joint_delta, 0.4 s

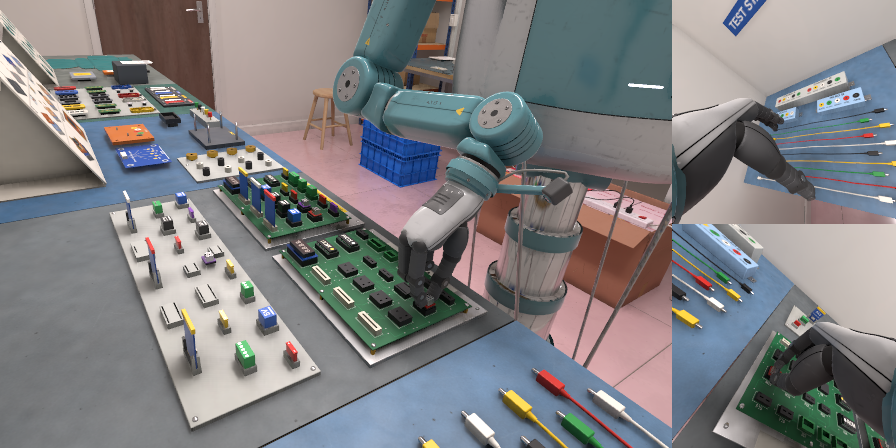R joints 10 21 -55 111 -22 -96 92, 351 -141 34, 7 3 -100, 79 -61 4, 0, tips 15 35 124, 20 55 125, 7 45 63. L joints 71 32 -64 114 42 -98 67, 491 113 307, 0 0 -100, -100 0 0, 96, tips 15 12 123, 21 -106 124, 4 -106 125. Torso joints 427. Base. Camera 801 -83 356, -82 -33 -47, -40 91 5

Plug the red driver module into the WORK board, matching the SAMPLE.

R503503508531505474482505t500496500i501504500m500500500
